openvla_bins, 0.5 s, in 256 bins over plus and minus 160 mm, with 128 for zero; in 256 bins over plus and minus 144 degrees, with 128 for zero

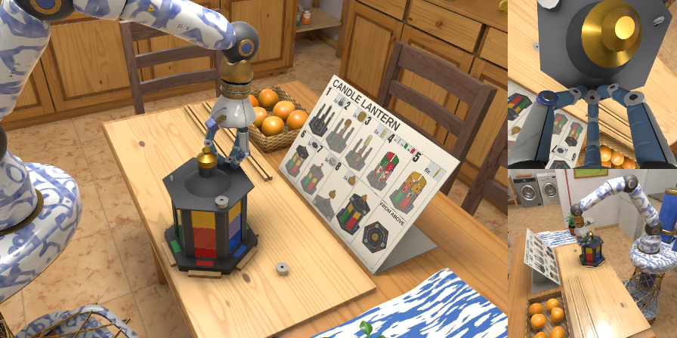R -52 -22 942, -10 85 52, -57 -48 67, 19, tips 0 -17 146, 15 8 146, -14 10 145. Base. Camera 763, 3 -79 -61

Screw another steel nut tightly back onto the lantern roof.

128 128 128 123 173 155 6 128 127 129 130 129 129 126 128 129 128 128 128
